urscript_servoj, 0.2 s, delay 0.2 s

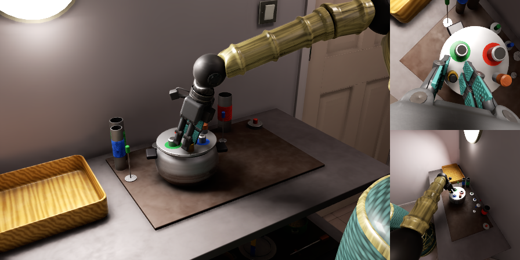R joints 144 23 53 107 120 57 50, 705 14 170, 33 10 -94, 29 -96 0, 32. Torso joints 403. Base. Camera -68 653 702, 67 -59 -45, -66 -75 -2
servoj([2.5195, 0.3973, 0.9217, 1.8755, 2.1024, 0.9987, 0.8699])
rq_move(182)
set_torso([0.403])
set_base([0.000, 0.000, 0.0000])

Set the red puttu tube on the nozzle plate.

servoj([2.5262, 0.4008, 0.9305, 1.8654, 2.1138, 1.0155, 0.8600])
rq_move(170)
set_base([0.000, 0.000, 0.0002])
